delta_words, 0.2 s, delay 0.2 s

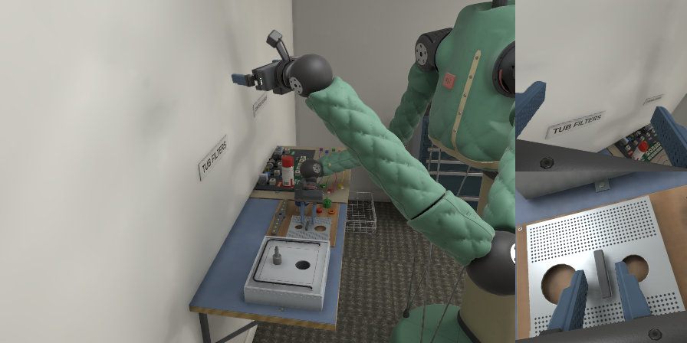R 140 848 1387, -14 78 -61, -97 1 23, 30. L -14 186 1013, -53 7 84, 83 -13 54, 110. Camera 884, -3 41 91, 100 7 0

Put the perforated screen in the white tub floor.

R left 1 down 5 near 2 tipaway 0 L right 0 tipaway 0
